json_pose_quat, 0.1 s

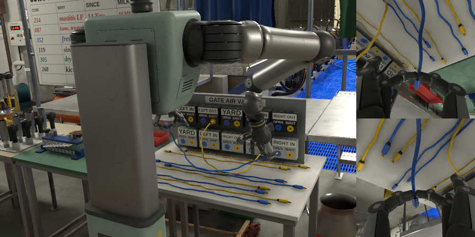R 489 -232 115, 27 -16 -95, 68 73 7, 1, tips 0 -12 129, 23 80 145, 0 7 131, -23 75 146. L 493 215 191, 33 5 -94, -67 72 -20, 0, tips 0 15 128, 23 -78 145, 0 -3 131, -23 -77 145. Base. Camera -842 -633 668, 83 49 -27, 50 -87 -6
{"right": {"position": [0.489, -0.232, 0.115], "rotation": [0.157, 0.369, 0.916, -0.023], "gripper": 0.001, "thumb": [0.000, -0.012, 0.129], "index": [0.023, 0.080, 0.145], "middle": [0.000, 0.007, 0.131], "ring": [-0.023, 0.075, 0.146]}, "left": {"position": [0.493, 0.215, 0.191], "rotation": [0.164, -0.375, 0.912, -0.040], "gripper": 0.000, "thumb": [0.000, 0.015, 0.128], "index": [0.023, -0.078, 0.145], "middle": [0.000, -0.003, 0.131], "ring": [-0.023, -0.077, 0.145]}, "base": [0.000, 0.000, 0.000]}

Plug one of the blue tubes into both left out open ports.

{"right": {"position": [0.503, -0.208, 0.122], "rotation": [0.153, 0.297, 0.942, -0.004], "gripper": 0.000, "thumb": [0.000, 0.000, 0.121], "index": [0.023, 0.078, 0.145], "middle": [0.000, -0.012, 0.118], "ring": [-0.023, 0.077, 0.146]}, "left": {"position": [0.506, 0.204, 0.206], "rotation": [0.157, -0.304, 0.937, -0.065], "thumb": [0.000, -0.008, 0.111], "middle": [0.000, 0.031, 0.097], "ring": [-0.023, -0.078, 0.145]}}
